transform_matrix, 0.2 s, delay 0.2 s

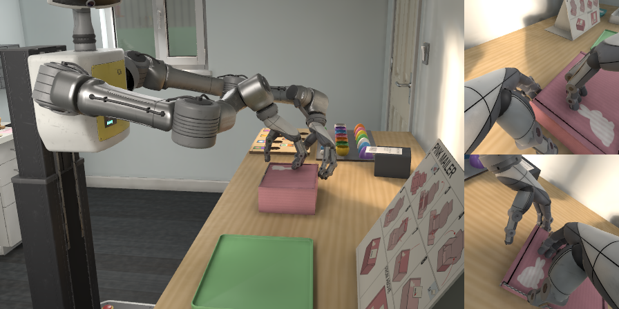R 625 62 936, -17 11 -98, 99 -2 -17, 67, tips 12 8 134, 25 90 135, 6 93 136, -11 90 131. L 701 108 902, -44 -37 -82, -80 57 18, 90, tips 10 2 134, 25 -104 135, 6 -104 135, -11 -105 131. Base. Camera 755 -1296 1347, -20 94 -28, 98 20 -3
right matrix: 0.036 0.985 -0.168 0.625 0.994 -0.018 0.105 0.062 0.101 -0.170 -0.980 0.936; gripper: 0.067; thumb: 0.012 0.008 0.134; index: 0.025 0.090 0.135; middle: 0.006 0.093 0.136; ring: -0.011 0.090 0.131
left matrix: -0.399 -0.804 -0.440 0.701 -0.735 0.568 -0.371 0.108 0.548 0.175 -0.818 0.902; gripper: 0.090; thumb: 0.010 0.002 0.134; index: 0.025 -0.104 0.135; middle: 0.006 -0.104 0.135; ring: -0.011 -0.105 0.131
base: 0.000 0.000 0.000

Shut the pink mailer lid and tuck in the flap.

right matrix: 0.037 0.984 -0.174 0.624 0.994 -0.018 0.106 0.062 0.101 -0.176 -0.979 0.931; gripper: 0.066; thumb: 0.012 0.010 0.134
left matrix: -0.400 -0.803 -0.441 0.701 -0.734 0.569 -0.370 0.109 0.548 0.175 -0.818 0.903; gripper: 0.089; index: 0.025 -0.102 0.136; middle: 0.006 -0.103 0.135; ring: -0.011 -0.104 0.131
